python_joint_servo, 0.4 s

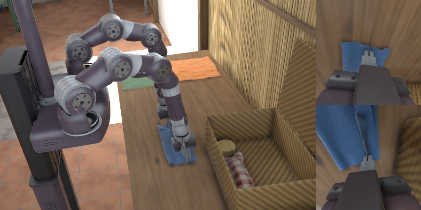R joints -23 69 32 69 -52 3 -15, 447 -31 19, 16 2 -99, 99 1 16, 2. L joints 5 66 33 81 0 -10 85, 426 219 18, 16 1 -99, 99 0 16, 2. Torso joints 881. Base. Camera 204 -1091 1011, 10 83 -54, 98 -17 -8
right.servo_j([-0.410, 1.201, 0.550, 1.204, -0.904, 0.053, -0.270])
right.gripper.move(0.002)
left.servo_j([0.081, 1.147, 0.584, 1.414, 0.005, -0.167, 1.484])
left.gripper.move(0.002)
torso.move(0.881)
base.move(0.000, 0.000, 0.000)

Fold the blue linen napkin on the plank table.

right.servo_j([-0.400, 1.430, 0.067, 1.505, -0.752, 0.035, -0.428])
right.gripper.move(0.001)
left.servo_j([0.083, 1.180, 0.537, 1.366, 0.007, -0.018, 1.481])
left.gripper.move(0.001)
